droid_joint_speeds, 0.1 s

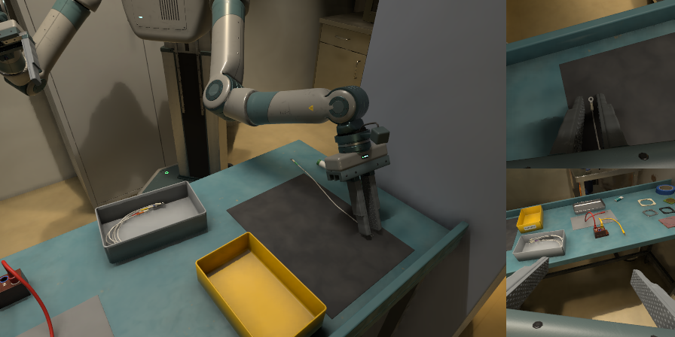R joints 34 27 -17 127 -130 82 21, 645 -125 226, 64 57 -51, 54 -81 -23, 128. L joints 52 6 62 79 149 80 -25, 654 700 16, 38 34 -86, 67 -74 0, 20. Torso joints 697. Camera 1178 566 505, -79 -18 -58, -23 97 2

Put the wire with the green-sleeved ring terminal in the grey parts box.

[0.00, 0.00, 0.00, -0.01, 0.00, 0.00, 0.00, 0.00, 0.00, 0.00, 0.00, -0.01, 0.00, 0.00, 0.00, 0.84, -0.001]
